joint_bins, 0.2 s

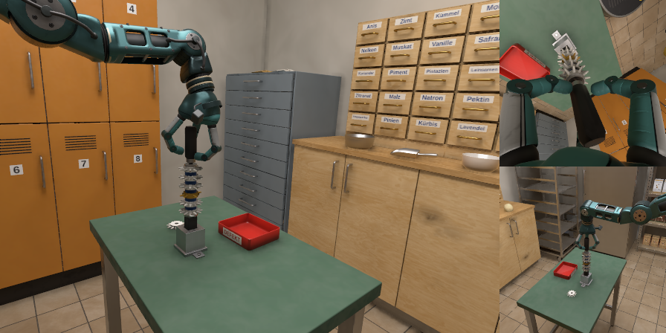R joints -2 52 42 -20 -83 -117, 634 17 244, -14 26 -96, -47 83 29, 31, tips 0 -26 135, 19 11 134, -20 11 134. Torso joints 812. Base. Camera 323 -637 391, 59 77 -23, 80 -60 4

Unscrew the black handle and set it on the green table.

127 130 124 120 96 212 61 128 128 128 128 128 128 128 128 128 128 128 128 128
